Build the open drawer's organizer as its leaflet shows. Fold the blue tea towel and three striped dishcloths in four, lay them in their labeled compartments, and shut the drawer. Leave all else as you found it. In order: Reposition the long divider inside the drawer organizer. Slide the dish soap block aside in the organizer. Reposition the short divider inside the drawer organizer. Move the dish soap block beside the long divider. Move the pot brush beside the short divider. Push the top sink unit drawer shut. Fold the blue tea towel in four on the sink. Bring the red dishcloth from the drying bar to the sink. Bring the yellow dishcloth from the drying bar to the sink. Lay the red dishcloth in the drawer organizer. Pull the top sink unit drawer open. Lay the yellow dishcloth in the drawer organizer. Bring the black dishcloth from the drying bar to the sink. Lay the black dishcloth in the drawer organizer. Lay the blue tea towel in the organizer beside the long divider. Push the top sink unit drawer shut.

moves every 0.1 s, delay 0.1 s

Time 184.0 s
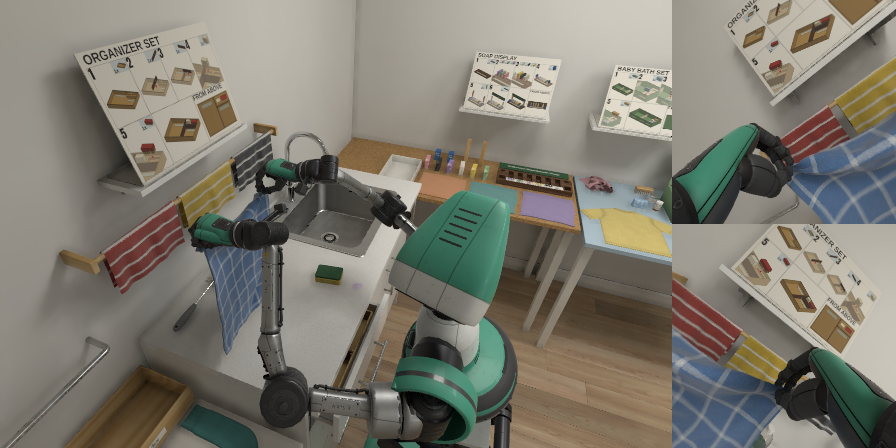C536 R449648491447582522425442531000t516543622i523556624m506554624r490543556l478542551e544678513 L424647429447582523575558469000t516457622i523445624m506447623r489457556l478458551e475687356

hold
hold
hold
hold
R501501500 L501501499499500499500
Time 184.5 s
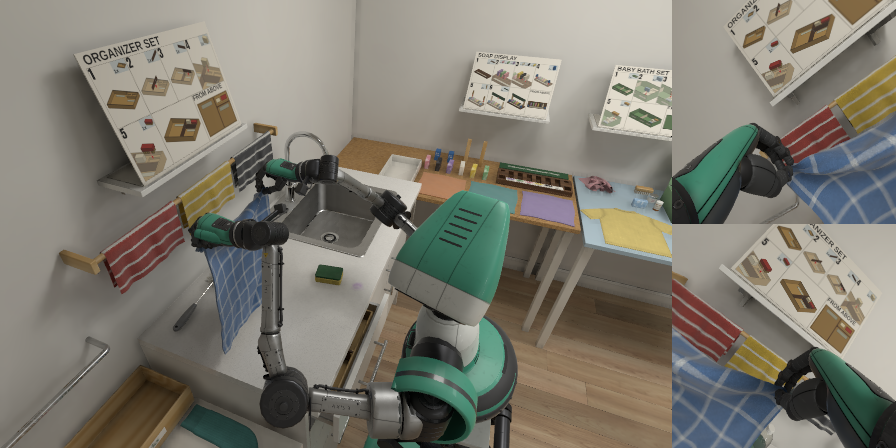C536 R449648491447582522425442531000t516543622i523556624m506554624r490543556l478542551e544678513 L424647429447582523575558469000t516457622i523445624m506447623r489457556l478458551e475687356

R502503500500500499500e499503500 L502503499
R503507500499500498500e499506501 L503507499499500498500
R504511499499500497500 L503510498499500497500
R505514499499500496500 L504513497498499496500
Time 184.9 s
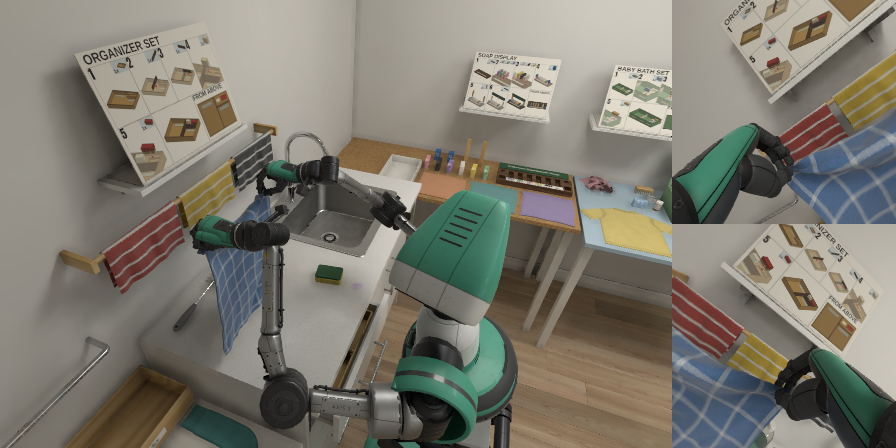C536 R450650491448583521424444532000t516543622i523556624m506554624r490543556l478542551e544679513 L425649429449583522577556468000t516457622i523445624m506447623r489457556l478458551e475687355

R506514498498499496500 L506514497498499496500
R508515498498500496500 L508515496498500496500
R509514497499500496500 L509514496498500496500
R510513496499500496500 L510513496498500496500
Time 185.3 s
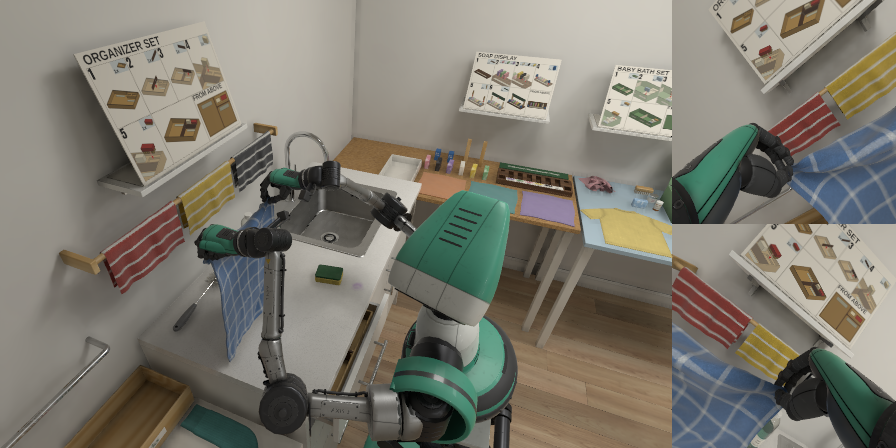C536 R453657490453586519421449533000t516543622i523556624m506554624r490543556l478542551e545682515 L427655427453586519580551467000t516457622i523445624m506447623r489457556l478458551e475690354

R511513496498500496500 L511513496499500496500
R511513496498500496500 L511513496499500496500
R511513496499500496500 L511512496499500496500
R510512496499500496500 L510510496499500497500
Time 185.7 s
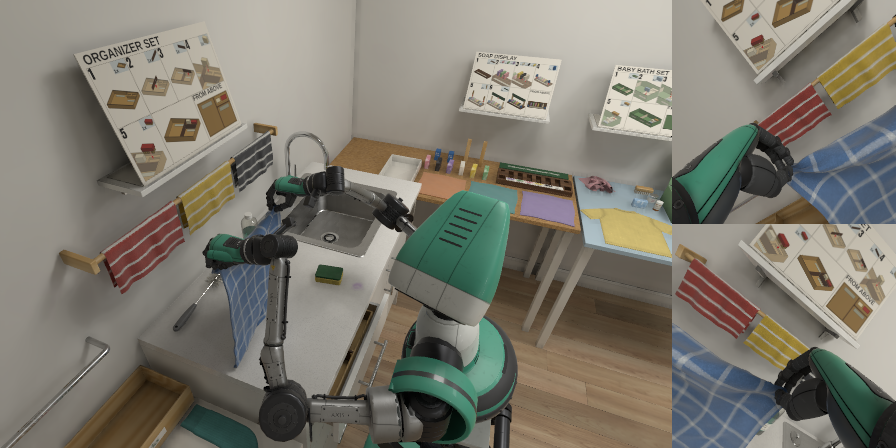C536 R458663488457589517418454534000t516543622i523556624m506554624r490543556l478542551e547684516 L432661426458589517582546466000t516457622i523445624m506447623r489457556l478458551e475693352

R509510497499500497500 L508509496499500497500
R506506498499500498500 L506507498
R504504499 L504504499499500498500
R502502499 L502502499
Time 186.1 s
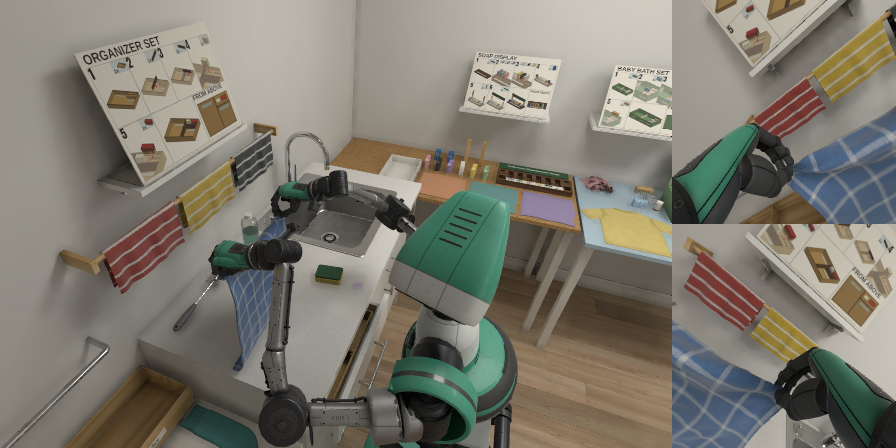C536 R461666487460590516417457535000t516543622i523556624m506554624r490543556l478542551e549685518 L435665424460590516584543466000t516457622i523445624m506447623r489457556l478458551e475695351

R501500500500500499500 Le501498496
hold
hold
hold
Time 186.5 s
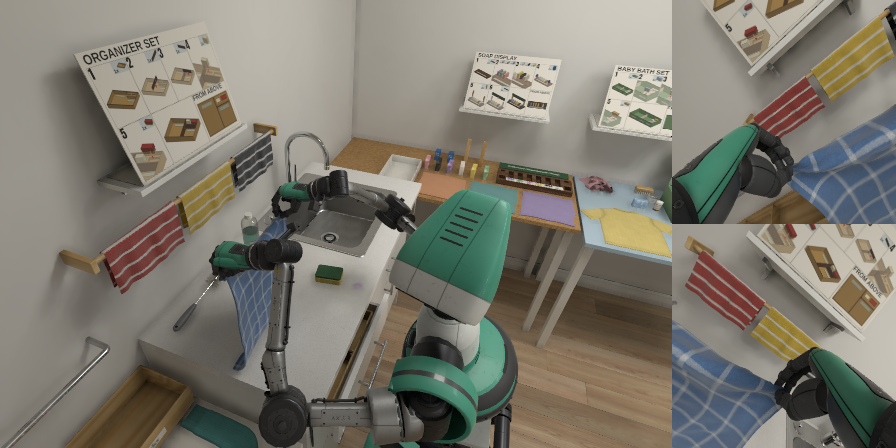C536 R461667487461591516416458535000t516543622i523556624m506554624r490543556l478542551e549685518 L435665424461591516584542465000t516457622i523445624m506447623r489457556l478458551e475694350

R500500500
hold
R500500500
hold
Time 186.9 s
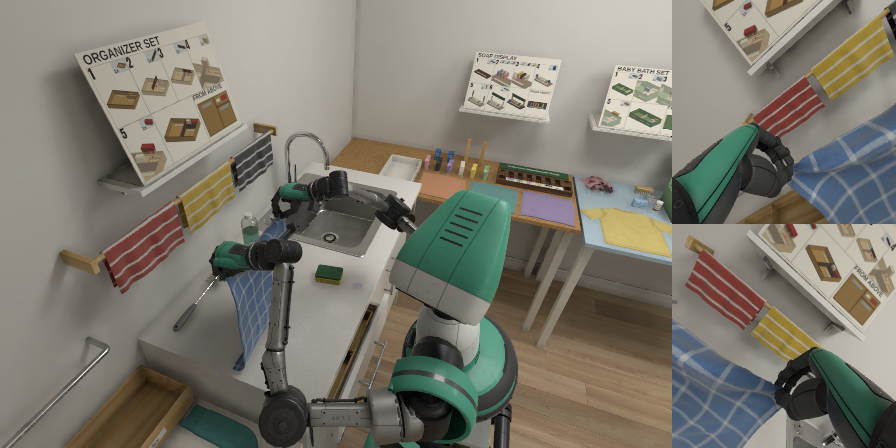C536 R461667487461591516416458535000t516543622i523556624m506554624r490543556l478542551e549685518 L435665424461591516584542465000t516457622i523445624m506447623r489457556l478458551e475694350

hold
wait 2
B499500500
B491497500
B476492500
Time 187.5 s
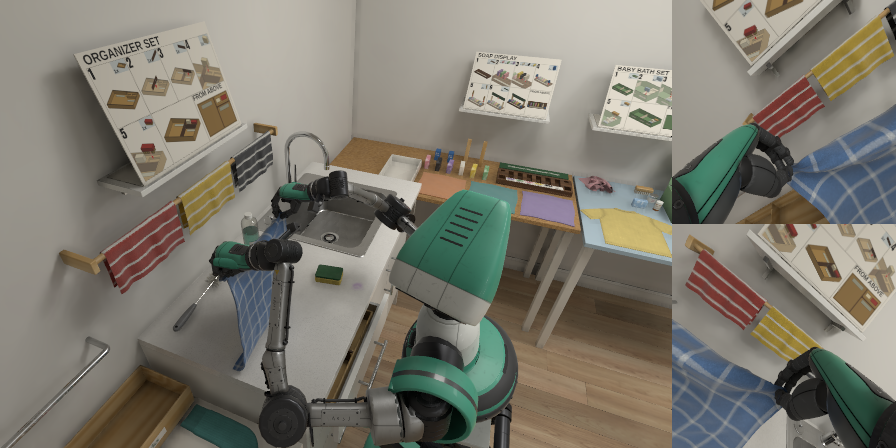C536 R461667487461591516416458535000t516543622i523556624m506554624r490543556l478542551e549685518 L435665424461591516584542465000t516457622i523445624m506447623r489457556l478458551e475694350

R505498499500500501500 B463488499
B459486499
B464488499
B477492500
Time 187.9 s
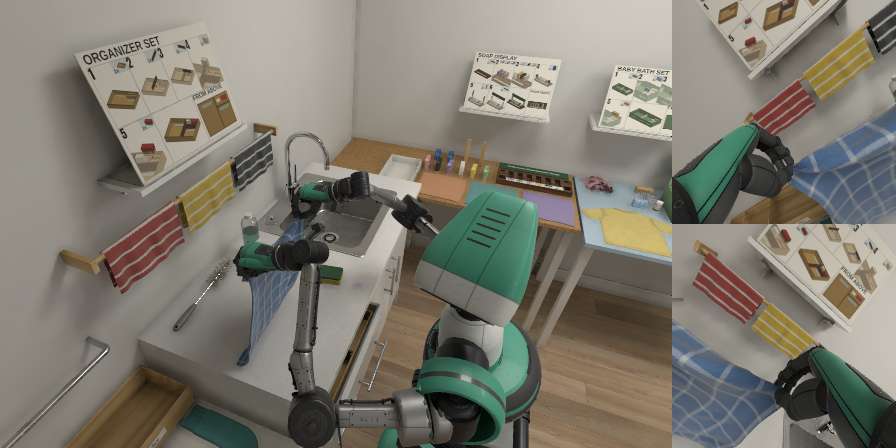C536 R481666486460590516417457535000t516543622i523556624m506554624r490543556l478542551e567685517 L455664423461591516584542465000t516457622i523445624m506447623r489457556l478458551e492694349

hold
L488506500500500499500
hold
hold
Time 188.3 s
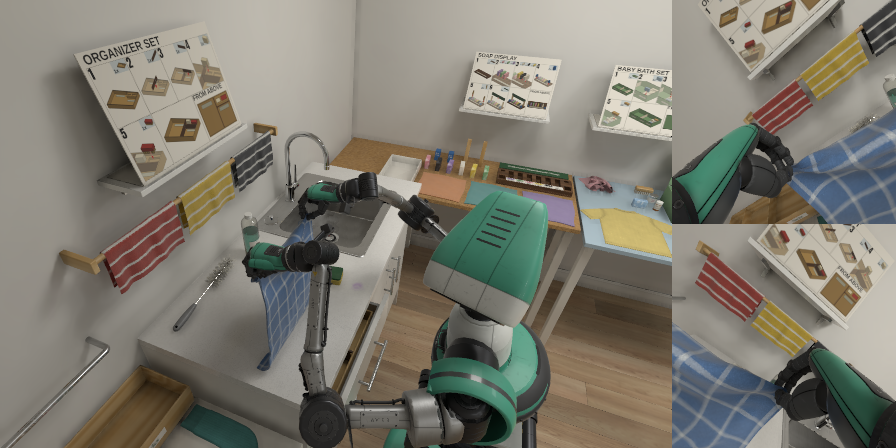C536 R480668486461591516416458535000t516543622i523556624m506554624r490543556l478542551e569685517 L454666423462591516584541465000t516457622i523445624m506447623r489457556l478458551e494695349

hold
hold
hold
hold
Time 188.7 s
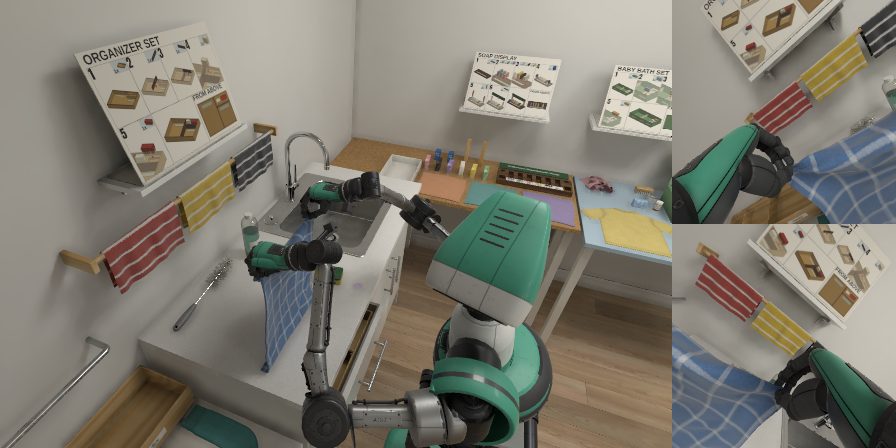C536 R482667486460590516417457535000t516543622i523556624m506554624r490543556l478542551e569685517 L456665423461591516584542465000t516457622i523445624m506447623r489457556l478458551e495694349

hold
hold
hold
hold
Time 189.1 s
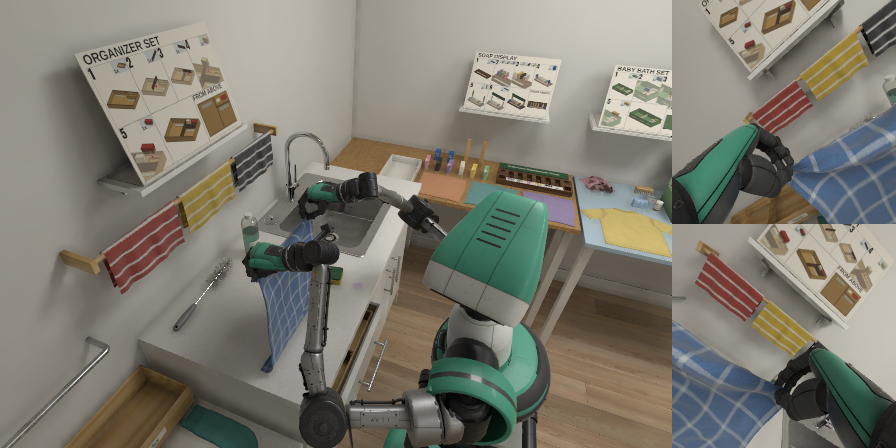C536 R481667486461591516416457535000t516543622i523556624m506554624r490543556l478542551e569685517 L455665423461591516584542465000t516457622i523445624m506447623r489457556l478458551e495695349

hold
hold
hold
hold
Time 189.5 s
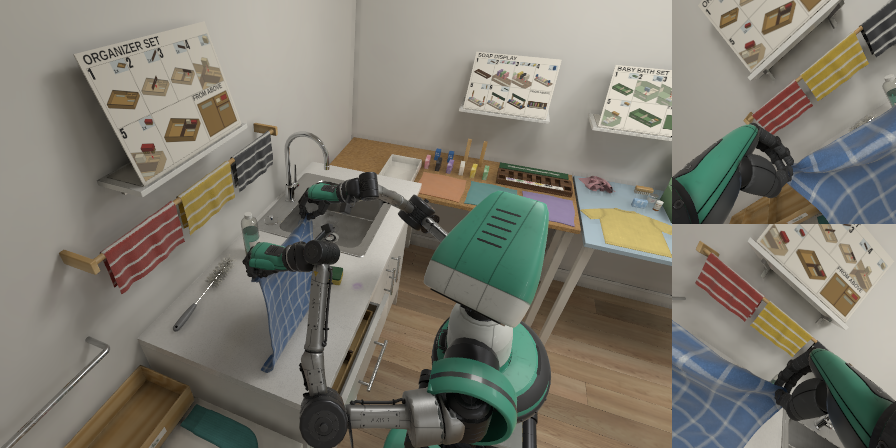C536 R481667486461591516416458535000t516543622i523556624m506554624r490543556l478542551e569685517 L455665423461591516584542465000t516457622i523445624m506447623r489457556l478458551e495695349

hold
hold
R500500500 L500500500
hold
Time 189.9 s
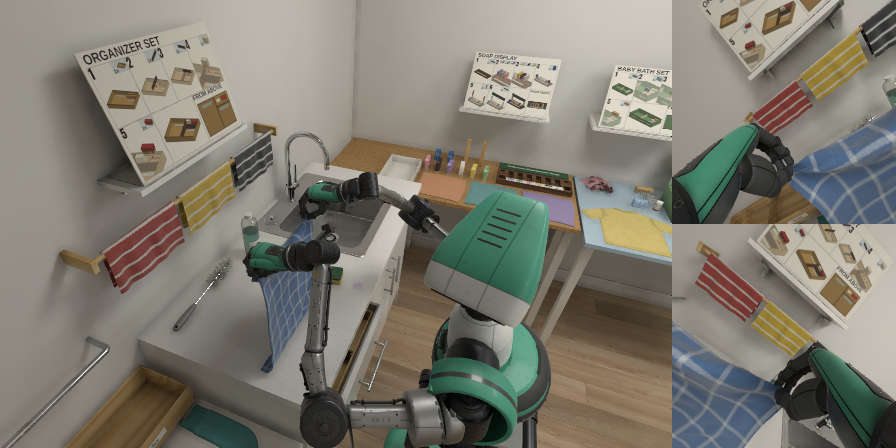C536 R481667486461591516416457535000t516543622i523556624m506554624r490543556l478542551e569685517 L455665423461591516584542465000t516457622i523445624m506447623r489457556l478458551e495695349

hold
hold
hold
hold
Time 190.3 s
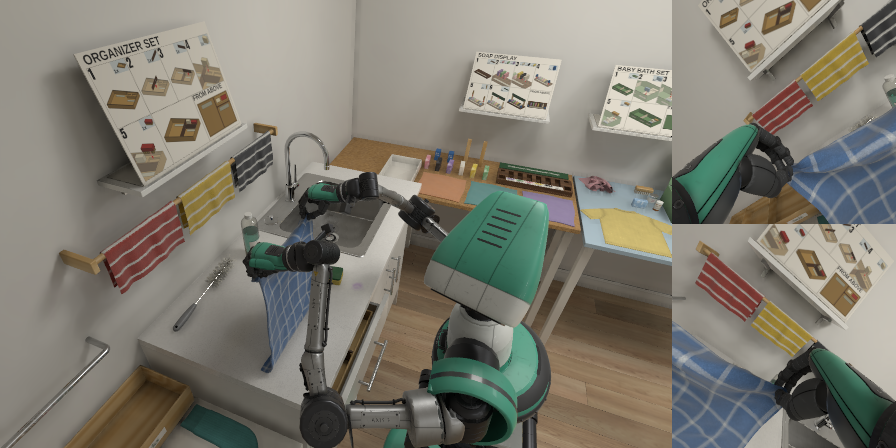C536 R481667486461591516416458535000t516543622i523556624m506554624r490543556l478542551e569685517 L455665423461591516584542465000t516457622i523445624m506447623r489457556l478458551e495695349

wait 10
R502501499 L502501499
R504504498500500499500 L504504498
R507507497 L507507496500500499500
R510510495499500498500 L510510495499500498500
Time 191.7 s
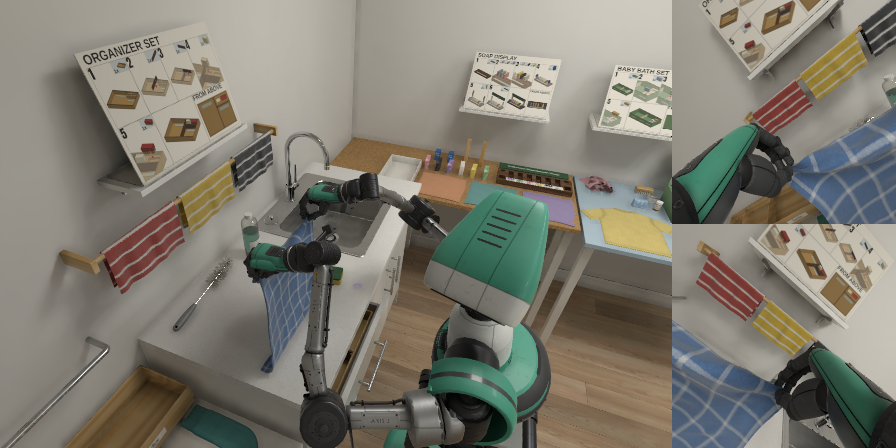C536 R482668485461591516416458535000t516543622i523556624m506554624r490543556l478542551e569685517 L456666423461591516584542465000t516457622i523445624m506447623r489457556l478458551e495695349

R513513494499500497500 L513513494499500497500
R514515493499500497500 L514515494499500497500
R514516493499500497500 L514516493499500497500
R515516493499500497500 L515516493499500497500e502504486
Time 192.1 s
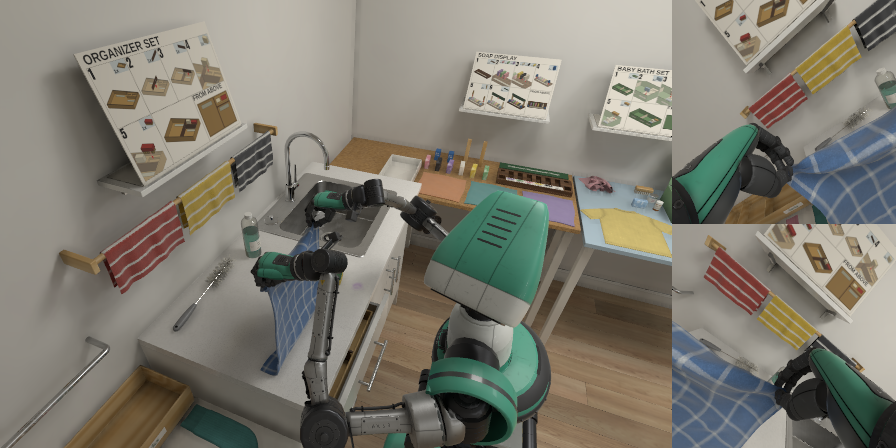C536 R486673483464592515415461535000t516543622i523556624m506554624r490543556l478542551e572687519 L460672420464592515585539465000t516457622i523445624m506447623r489457556l478458551e495699346

R515516493499500497500 L515515493499500497500e503499481
R515516493499500497500 L515515492499500498500e504497480
R515516493499500497500 L515515492499500498500e505497480
R514516492499500497500 L514516493499500497500e505496480
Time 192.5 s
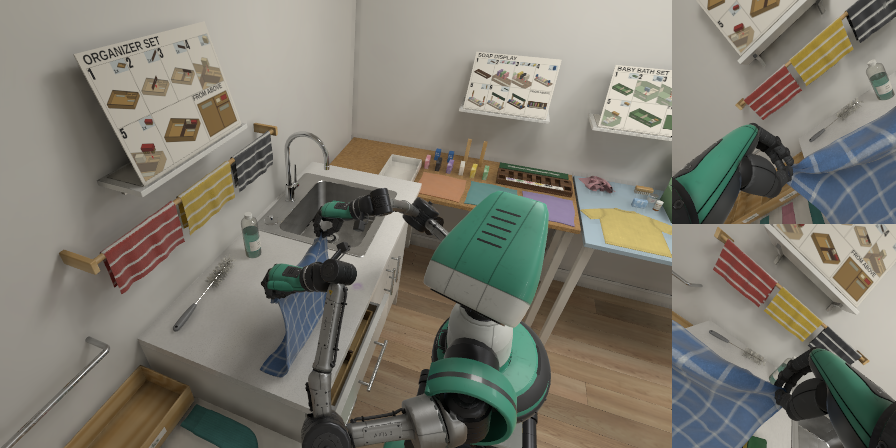C536 R493680480467593514414464536000t516543622i523556624m506554624r490543556l478542551e574690520 L467678417467593514586536464000t516457622i523445624m506447623r489457556l478458551e496700339

R514516492499500497500 L514515493499500497500e506493480
R515517493499500496500 L515516493499500496500e506495481
R515516493498500496500 L515515493499500496500e506495483
R515516493498500496500 L515516493499500496500e505499486
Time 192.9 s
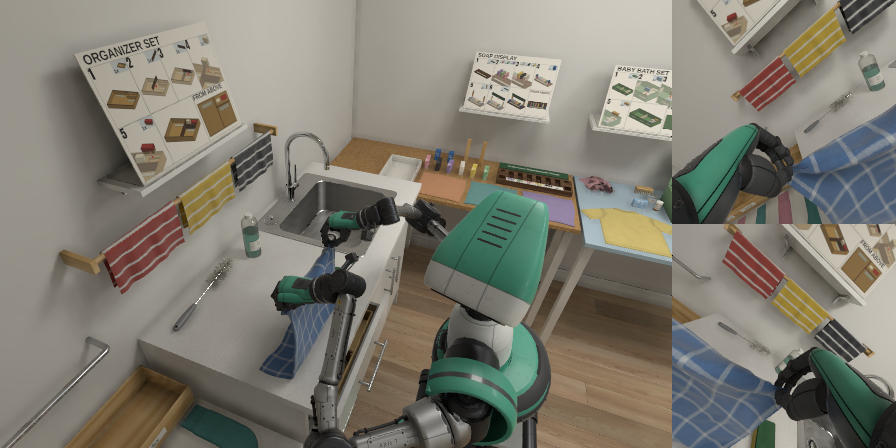C536 R499687476471595513412468536000t516543622i523556624m506554624r490543556l478542551e577692522 L473685414471595512588532464000t516457622i523445624m506447623r489457556l478458551e498698330

R514516493499500496500 L514515493498500496500e504502489
R514516493499500496500 L514516493498501496500e505500489
R514516493498500496500e507501503 L514515493498501496500e506497486
R515516494498500496500e510497504 L515516493499500496500e506499487
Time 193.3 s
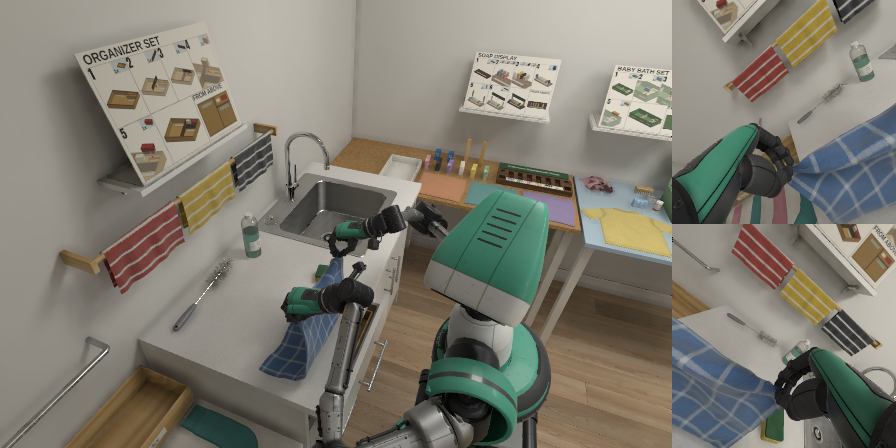C536 R505694473476596510411474537000t516543622i523556624m506554624r490543556l478542551e578694523 L479692411476596510589526463000t516457622i523445624m506447623r489457556l478458551e500697325

R515515494499500496500e509497504 L515515493499500496500
R515516493499500496500 L515516493498500496500
R514516493498500496500 L514516493498500496500
R513515493498500496500e506498502 L514516493499500496500
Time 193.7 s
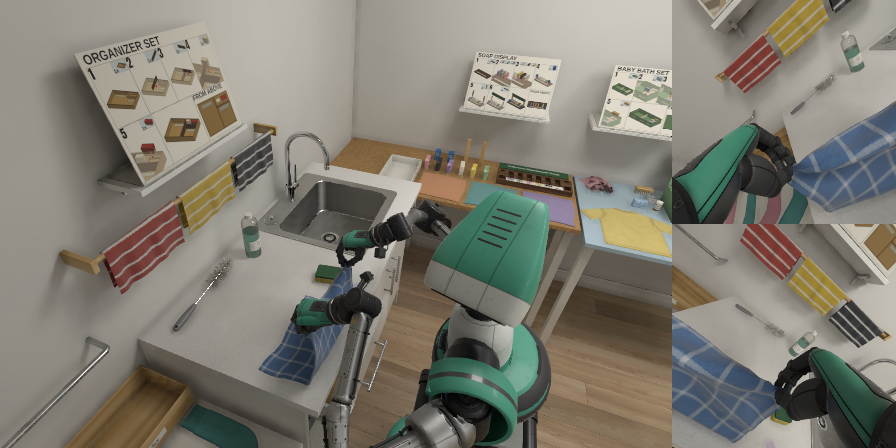C536 R511701470481598508410479537000t516543622i523556624m506554624r490543556l478542551e582694524 L485699407481598508590521462000t516457622i523445624m506447623r489457556l478458551e502698320

R513514494499500496500e508494503 L513514494499500496500
R512511495499500497500e506496502 L511511495499500497500
R509508496499500498500e503500501 L508508496499500498500
R505506498499500498500 L505506498499500498500
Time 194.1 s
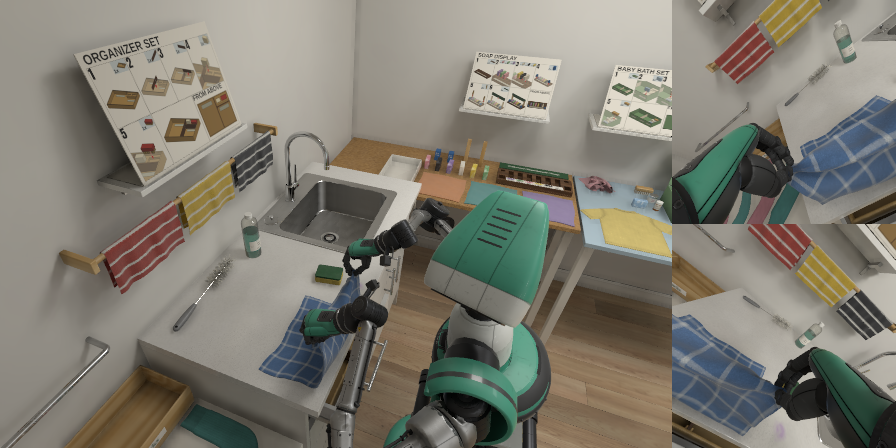C536 R517707467486599506409484538000t516543622i523556624m506554624r490543556l478542551e585693525 L491705405486599506591516462000t516457622i523445624m506447623r489457556l478458551e504700317

L502502499
hold
hold
hold
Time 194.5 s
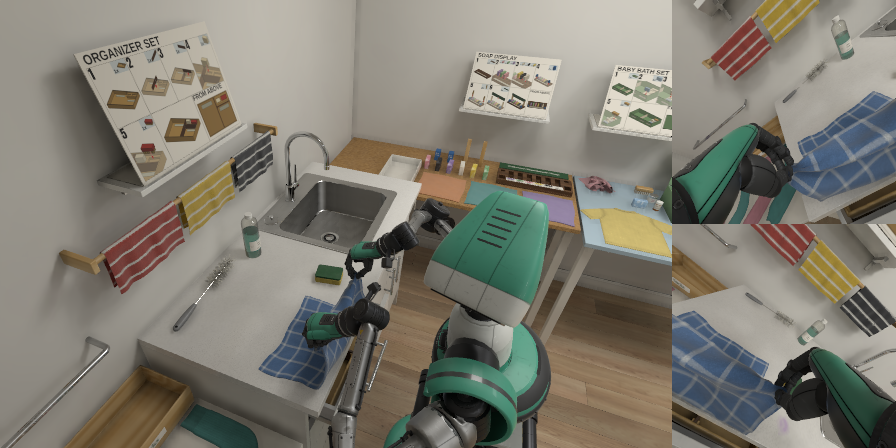C536 R518709467487599505409486538000t516543622i523556624m506554624r490543556l478542551e585694525 L492707404487599505591514462000t516457622i523445624m506447623r489457556l478458551e504700316

hold
hold
hold
hold
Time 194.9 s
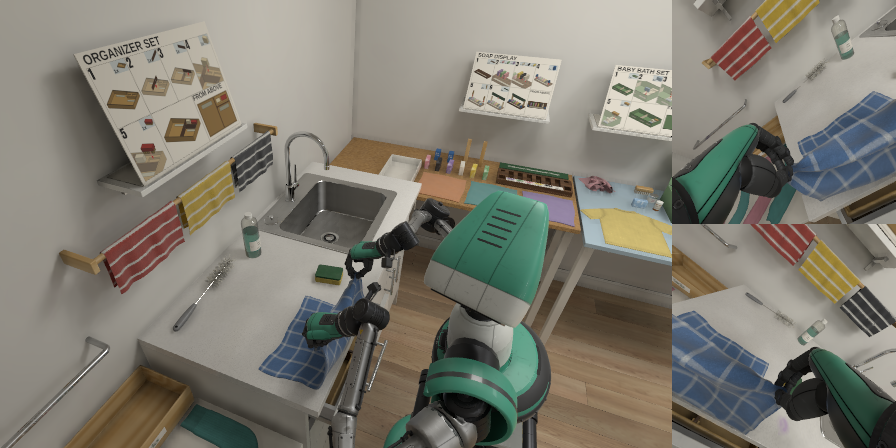C536 R518709467487599505409486538000t516543622i523556624m506554624r490543556l478542551e585694525 L492707404487599505591514462000t516457622i523445624m506447623r489457556l478458551e504700316

R499501500 L499501501
R496502501 L496502502
R492505503 L492505503
R489507504 L489507503
R487509505500500499500 L487509504500500499500
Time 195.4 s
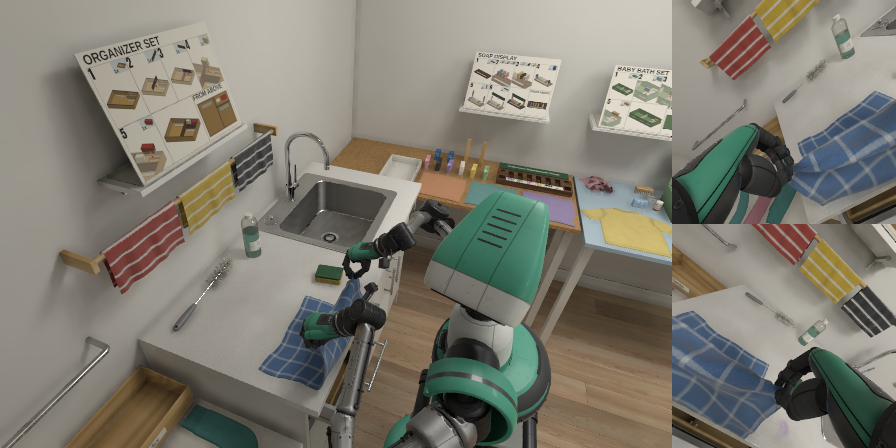C536 R516710468487599505408486538000t516543622i523556624m506554624r490543556l478542551e585694525 L490708405487599505591514462000t516457622i523445624m506447623r489457556l478458551e504701317

R485509505 L485509505
R483509506 L484510506499500499500
R483510506 L483510506
R484510506499500499500 L483510506
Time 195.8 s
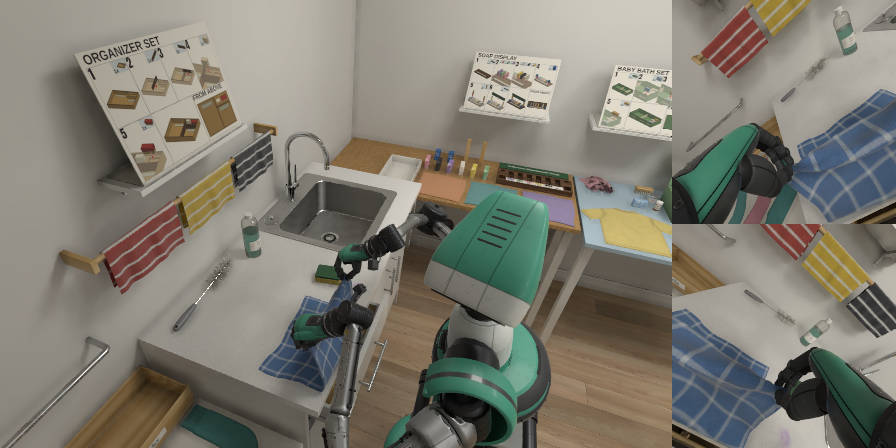C536 R509714470489599505408488538000t516543622i523556624m506554624r490543556l478542551e584697525 L483713407489599504592512462000t516457622i523445624m506447623r489457556l478458551e504703318

R484510506 L484510505500499500500
R484511506 L485511505500500499500
R485512506500500500500 L485511505500500499500
R485512506500500499500 L485512505500500499500
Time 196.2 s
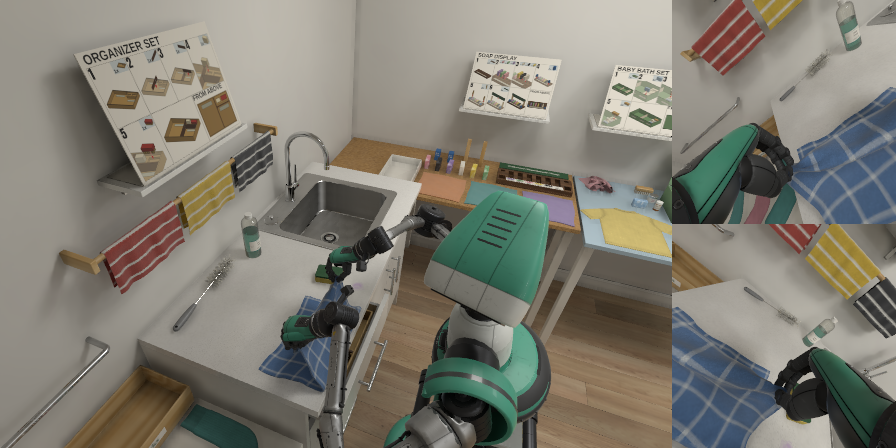C536 R502719473490599504408489538000t516543622i523556624m506554624r490543556l478542551e582699524 L477717410490599504592510462000t516457622i523445624m506447623r489457556l478458551e503705319

R486512505 L485513505500500499500
R486513504499500499500 L486514505500500499500
R487514504499500499500 L487514504499500499500
R487514505499500499500 L487514504499500499500
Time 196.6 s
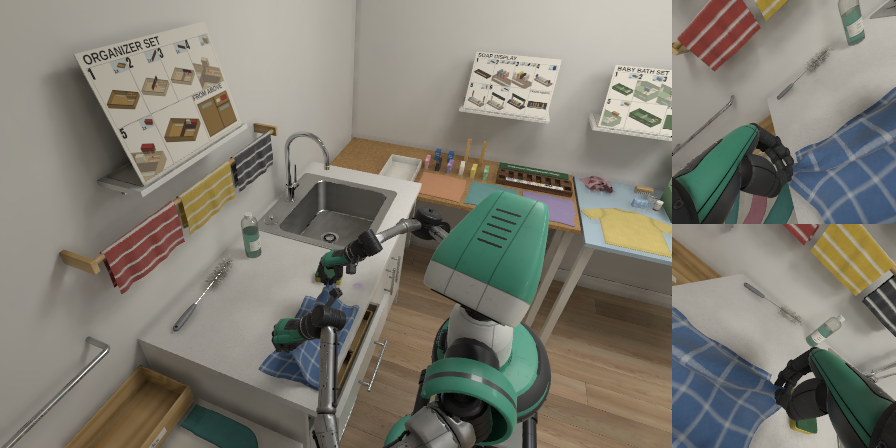C536 R496724475492600503408492538000t516543622i523556624m506554624r490543556l478542551e581701524 L471723412492600503592508462000t516457622i523445624m506447623r489457556l478458551e503708321

R487514506500500499500 L487514504
R487514505500500499500 L487514504500500499500
R487514504499500499500 L487515504500500498500e499502504
R488515504499500499500 L488516504e499502504
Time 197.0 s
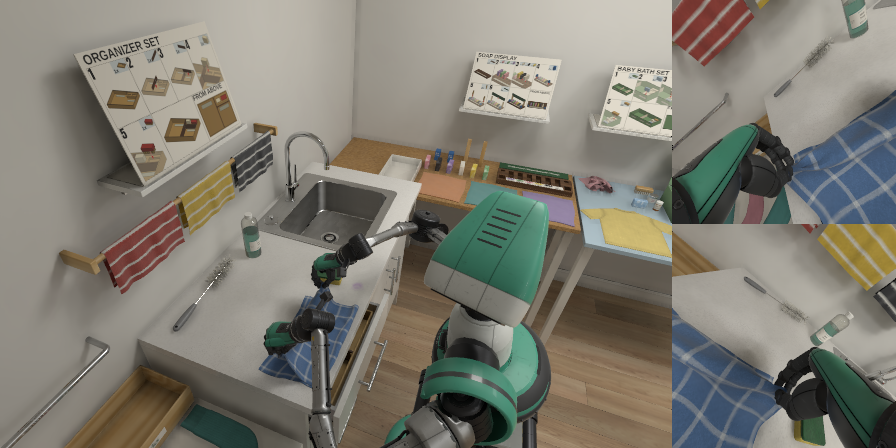C536 R491731477494600503408494538000t516543622i523556624m506554624r490543556l478542551e579703523 L465729414494600502592506462000t516457622i523445624m506447623r489457556l478458551e502710323

R489516504499500499500 L489516504499500499500
R491517503500500498500 L491517503499500499500
R491517503500500498500 L492517502499500498500
R493518502 L493518501
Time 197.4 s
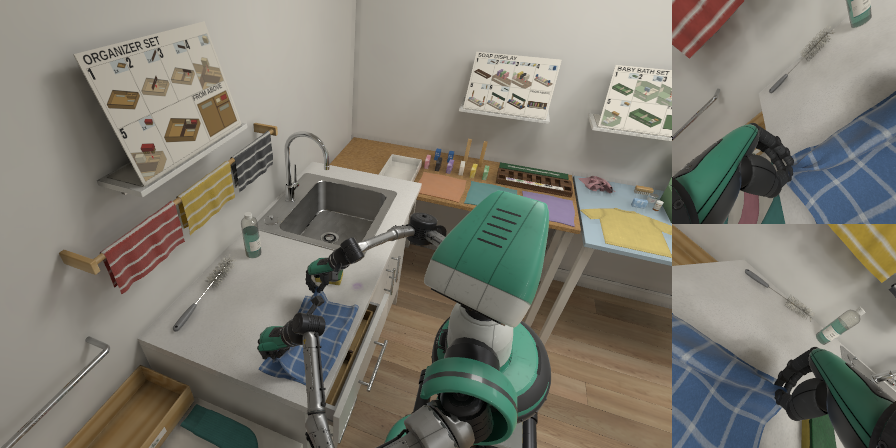C536 R487738479497600502407497538000t516543622i523556624m506554624r490543556l478542551e577705521 L461736416497600501592503462000t516457622i523445624m506447623r489457556l478458551e502711325

R495518501499500499500 L495518501500500499500
R497517500499500499500 L497517500500500499500
R498514500 L498514500500500499500
R499510499500500499500 L499511499
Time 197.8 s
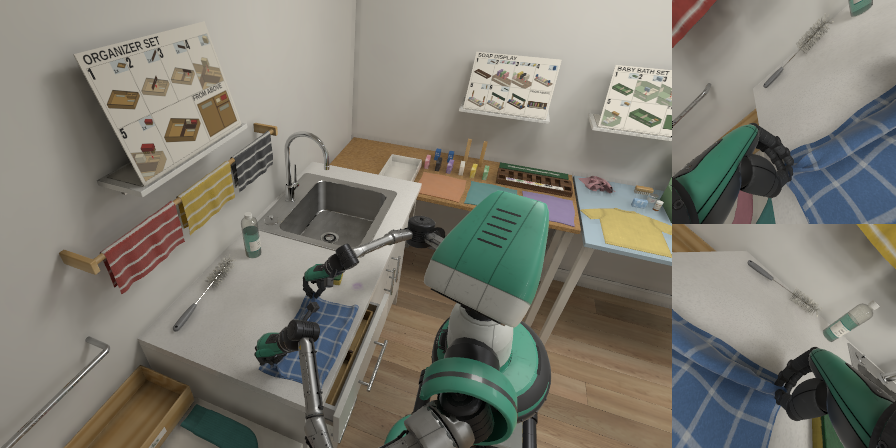C536 R484746479499600501407499538000t516543622i523556624m506554624r490543556l478542551e576709520 L459744416499600500592501462000t516457622i523445624m506447623r489457556l478458551e503715325

R500506499 L500507499
R500503500
L500500500
hold
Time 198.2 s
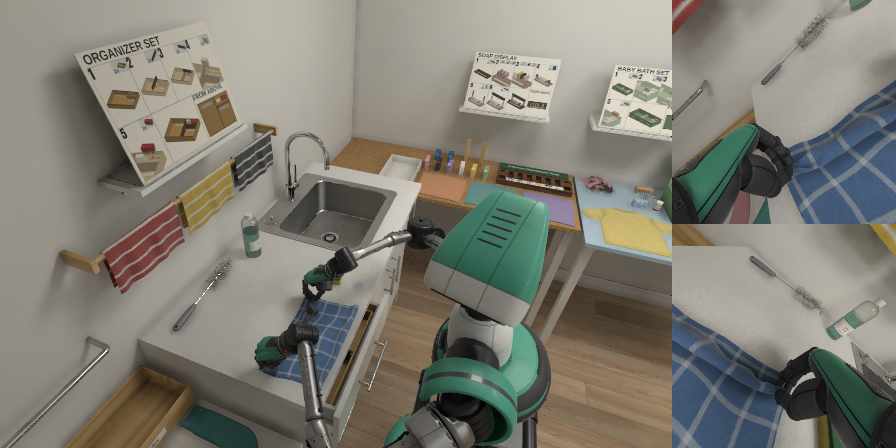C536 R484748479500600500407500538000t516543622i523556624m506554624r490543556l478542551e576709520 L458746416499600500592501462000t516457622i523445624m506447623r489457556l478458551e503715325

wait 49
R499501500 L499501500499500499500
R498503501 L498503500
R497505502499501500500 L496505501
R496507502 L496507502
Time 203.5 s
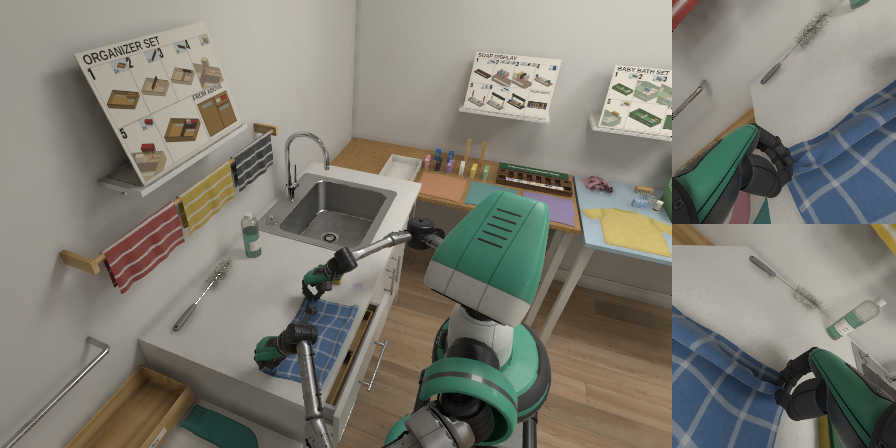C536 R484749479500600500407500538000t516543622i523556624m506554624r490543556l478542551e576710520 L458747416500600500592500462000t516457622i523445624m506447623r489457556l478458551e503716326

R497506501 L496506501
R498504501 L497504501
R499502501
hold
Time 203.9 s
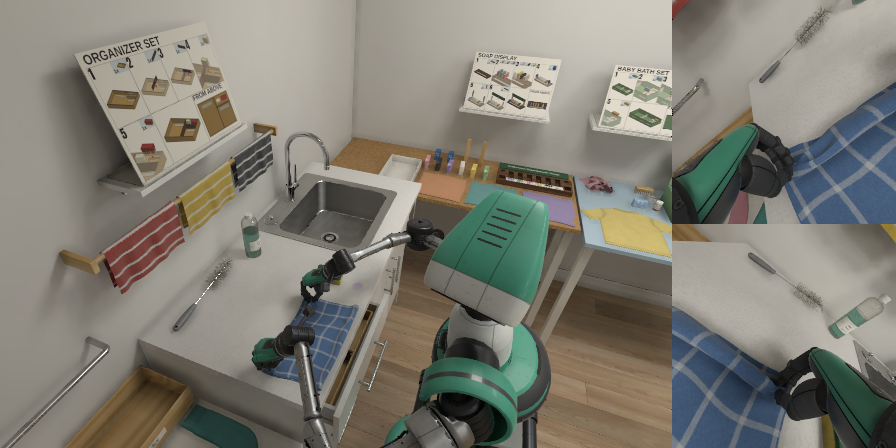C536 R482751480500600499408500539000t516543622i523556624m506554624r490543556l478542551e575710520 L456749417500600500592500462000t516457622i523445624m506447623r489457556l478458551e503716326

R500500500
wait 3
L500501500
hold
R500501500
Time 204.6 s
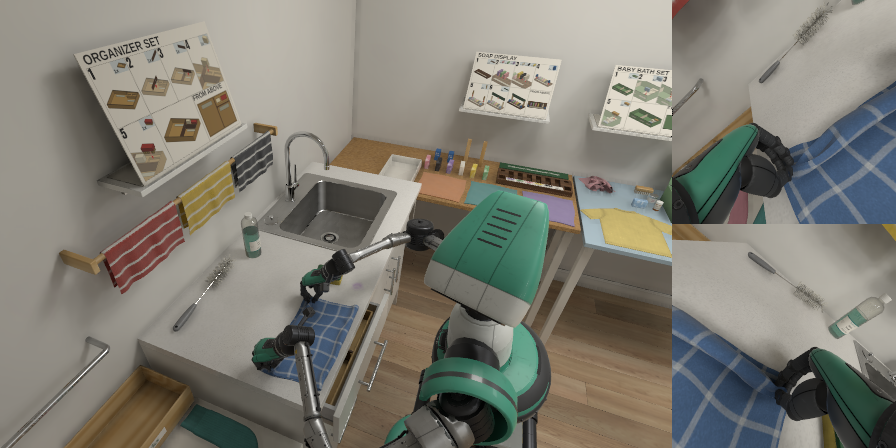C536 R482751480500600500408500539000t516543622i523556624m506554624r490543556l478542551e575710520 L456749417500600500592500462000t516457622i523445624m506447623r489457556l478458551e503716326

L500500500
R499500500t500505498i500496499m500498499r500499502l500499501 L499500500t500495498i500503499m500501500r500501502l500501501
R498499501t499497500i500501500m500503500r500499504l501498505 L498499501t500503501i500498500m500496501r501502506l501501503
R497499501t499488502i500507501m500509501r500498508l501497506 L497499501t499512502i501492501m501490502l501502507
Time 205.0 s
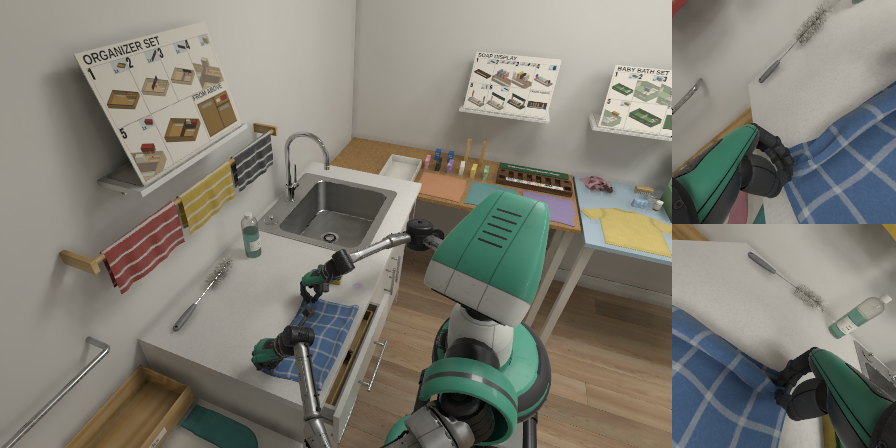C536 R482751480500600500408500539000t516543622i523556625m506554624r490542557l478542551e575710520 L456749417500600500592500462000t516457622i523445624m506447623r490458557l478459551e503717326

R497499501t498490502i500505501m500506502r500499505l501498506 L497499501t499510503i501495501m501493502l501501505
R497500501t499488502i501508501m500508502 L497499501t499512502i501492501m500491501r500500502
R497500501t500493501i500503500m500503500r500500502 L498499501t500504500i500497500m500497500r500500502l500500502
R498500501t500489501i500506500m500506500l500500502 L498500501t500507500i500494500m500494500
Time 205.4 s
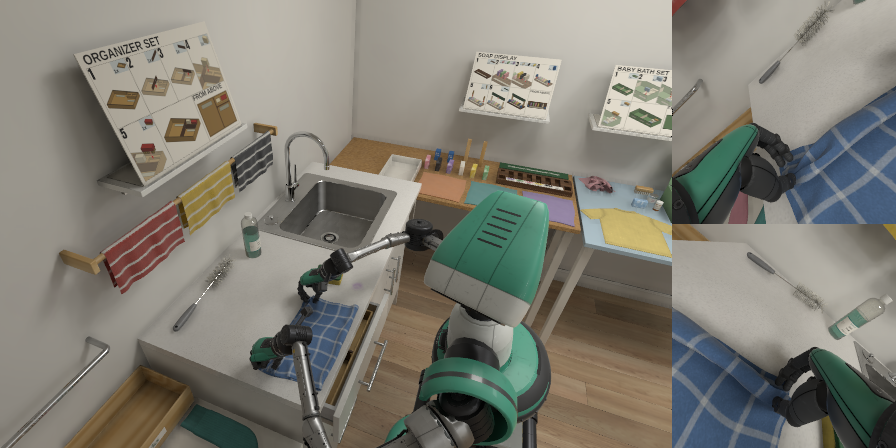C536 R481751481500600500408500539017t515532624i524564625m506563626r490541563l479539558e575710519 L455749418500600500592500462018t515469625i524437625m506436625r490459562l479460557e502717327

R498500501t500494501i500501500m500502500r500500502 L497500501t500501500i500499500m500499500r500500502l500500502
R497500501t500490500i500506500m500506500 L497499501t500506500i500494500m500494500r500500502
R497500501t500494500i500502500m500502500r500499501 L497499501t500502500i500498500m500498500
R498500501t500490499i500506500m500506500 L497500501t500507500i500494500m500494500r500500502l500501501
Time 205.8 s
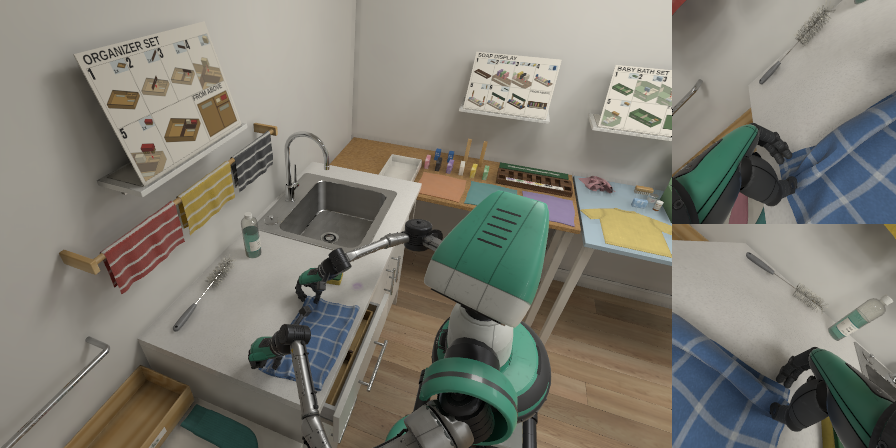C536 R479751481500600499408500539033t515521625i524569625m506569625r490541565l479539560e574710519 L453749418500600500592500462029t515475624i524431625m506431625r490459565l479460559e502717328

R498500501t500495499i500502500m500503500 L498500501t500502500i500498500m500498500
R498500501t500492499i500505500m500505500 L498499501t500506500i500494500m500494500
R498500501t500495500i500504500 L498499501m500496500
hold
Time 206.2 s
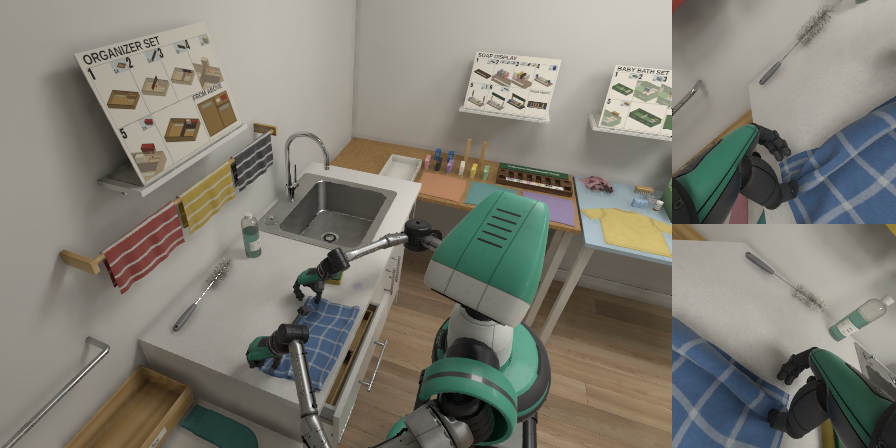C536 R479751482500600499408500539044t515515624i524573625m507574625r490540566l479539560e573710519 L452749419500600500592500462038t515479624i524427625m506426625r490460566l478461560e502717329

R499499500t500503501m500501500
Rt500505501
Rt500505501 L500500499
Rt500504500
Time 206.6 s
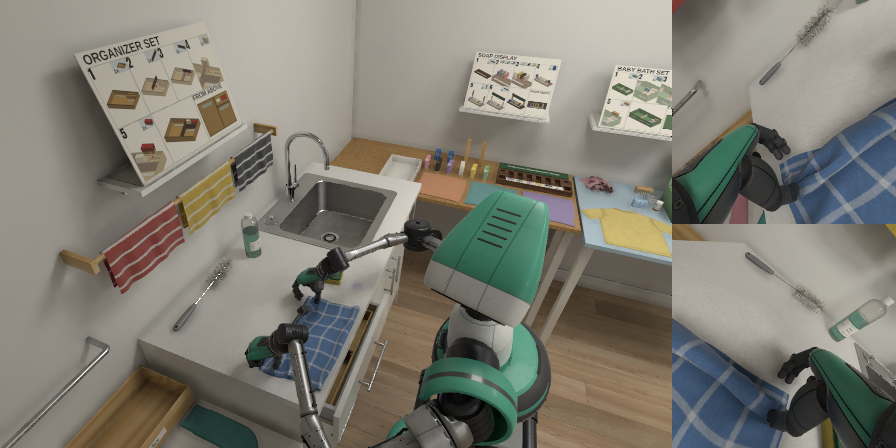C536 R478751482500600500408500539044t515516625i524575625m507575625r490540566l479539560e573710518 L452749419500600500592500462042t515481624i524425625m506425625r490460566l478461560e502717329

hold
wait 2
R500498500t500501500 L500498500
R500496500 L500495500
R500491500 L500491500
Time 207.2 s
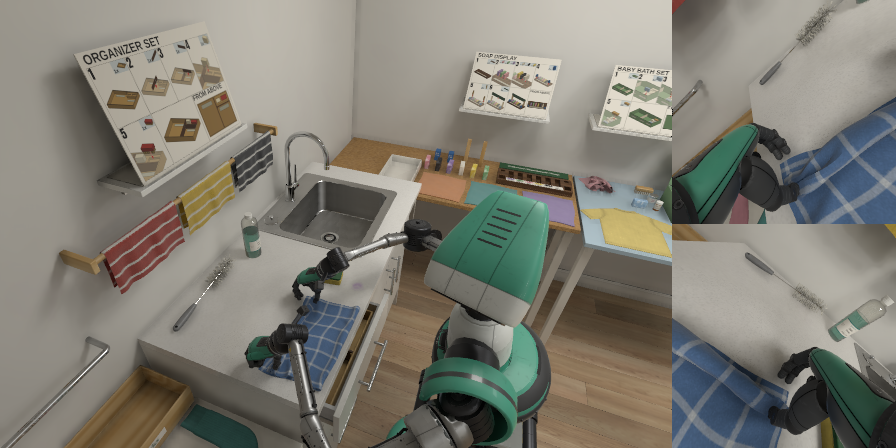C536 R478750482500600500408500539041t515519624i524575625m507575625r490540566l479539560e573710518 L452749419500600500592500462042t515481624i524425625m506425625r490460566l478461560e502717329

R500487500t500499500 L500487501
R500483500 L500483501
R499481500501500500500i500499500 L499481500501499501500i500501500
R498476499502500502500 L498476501501499502500
